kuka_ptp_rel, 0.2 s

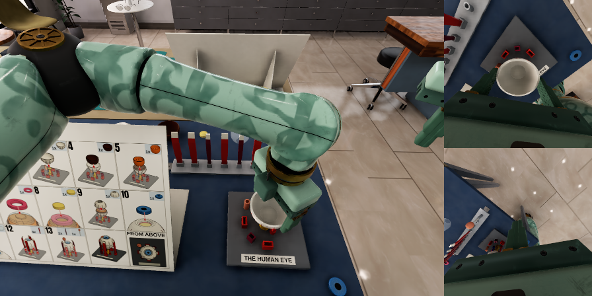R joints 117 68 -91 110 -125 127 -148, 454 -354 223, 0 -1 -100, -57 -82 1, 0. L joints 109 -4 -99 98 125 -96 68, 375 -91 109, 1 1 -100, -88 -47 -1, 82. Torso joints 254. Base. Camera 180 2 487, 67 2 -74, 3 -100 0

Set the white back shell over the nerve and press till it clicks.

R: PTP_REL {A1 0.00, A2 -0.04, A3 -0.02, A4 -0.13, A5 0.00, A6 -0.01, A7 -0.09}
L: PTP_REL {A1 -0.34, A2 -0.09, A3 -0.18, A4 -0.28, A5 -0.35, A6 0.13, A7 -0.20}
L: GRIP(72.0)
